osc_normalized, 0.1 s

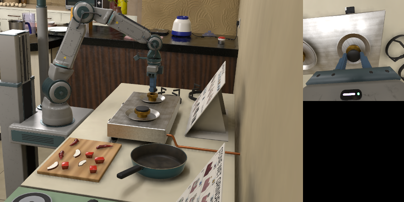R 492 152 148, 0 0 -100, -2 100 0, 40. Base. Camera 862 -1668 719, -19 93 -32, 98 22 4

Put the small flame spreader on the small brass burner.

[0.000, -0.001, -0.022, 0.007, 0.030, 0.000, 0.45, 0.000, 0.000, 0.000]
